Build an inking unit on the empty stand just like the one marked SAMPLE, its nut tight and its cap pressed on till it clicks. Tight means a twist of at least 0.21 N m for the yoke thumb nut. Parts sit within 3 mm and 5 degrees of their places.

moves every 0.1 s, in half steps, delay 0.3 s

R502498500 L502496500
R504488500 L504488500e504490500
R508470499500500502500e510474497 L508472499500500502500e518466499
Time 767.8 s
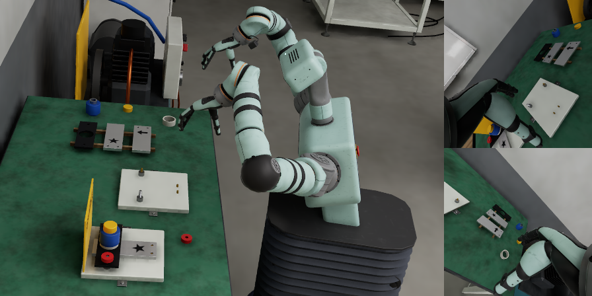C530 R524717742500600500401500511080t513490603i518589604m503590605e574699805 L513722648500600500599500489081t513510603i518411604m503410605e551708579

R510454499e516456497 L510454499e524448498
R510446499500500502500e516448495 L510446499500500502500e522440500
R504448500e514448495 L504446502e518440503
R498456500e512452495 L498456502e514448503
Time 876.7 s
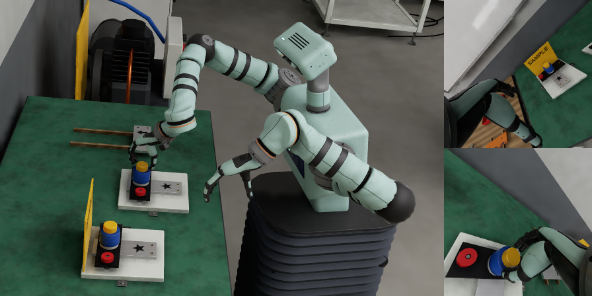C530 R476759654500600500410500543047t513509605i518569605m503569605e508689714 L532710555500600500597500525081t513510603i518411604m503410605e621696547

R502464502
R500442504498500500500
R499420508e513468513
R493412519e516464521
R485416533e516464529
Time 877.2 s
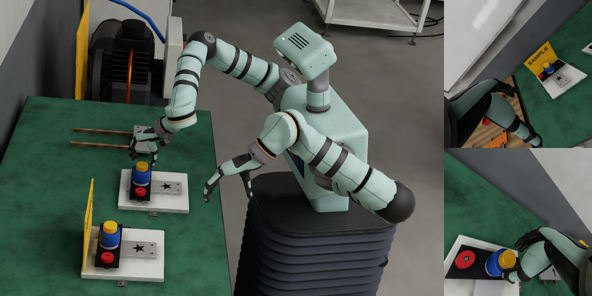C530 R476754654500600500410500543047t513509605i518569605m503569605e509687714 L532710555500600500597500525081t513510603i518411604m503410605e621696547

R474440546e509478537
R468472555
R472496548
R481504534
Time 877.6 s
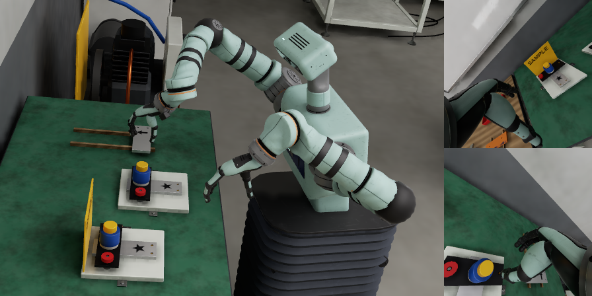C530 R474738658500600499410500543047t513509605i518569605m503569605e512679720 L532710555500600500597500525081t513510603i518411604m503410605e621696547

R492506521
hold
hold
hold
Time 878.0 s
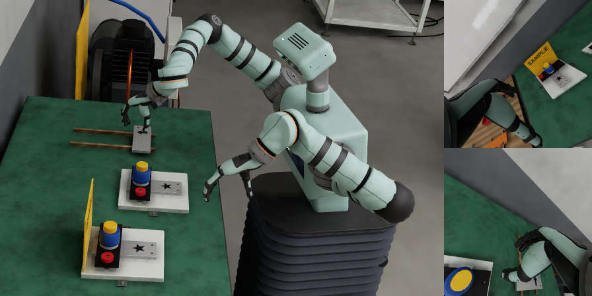C530 R467736667500600499410500543047t513509605i518569605m503569605e512679728 L531710556500600500597500525081t513510603i518411604m503410605e621696547

hold
hold
hold
hold
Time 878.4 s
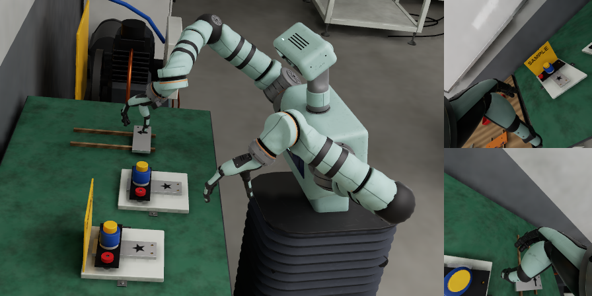C530 R467736668500600500410500543047t513509605i518569605m503569605e512679729 L532710555500600500597500525081t513510603i518411604m503410605e621696547

hold
hold
hold
hold
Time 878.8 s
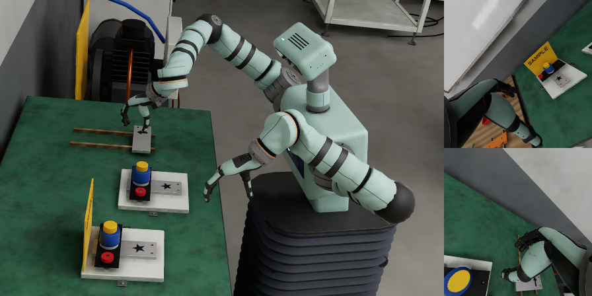C530 R467736668500600500410500543047t513509605i518569605m503569605e512679729 L532710555500600500597500525081t513510603i518411604m503410605e621696547

hold
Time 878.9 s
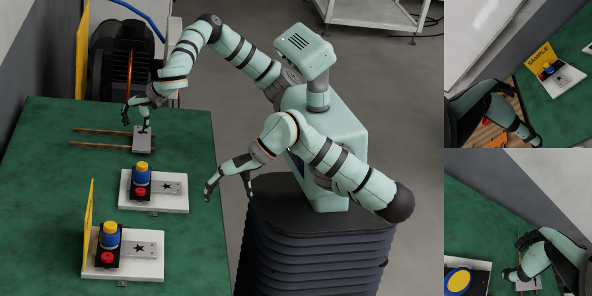C530 R467736668500600500410500543047t513509605i518569605m503569605e512679729 L532710555500600500597500525081t513510603i518411604m503410605e621696547

hold
hold
hold
hold
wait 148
done
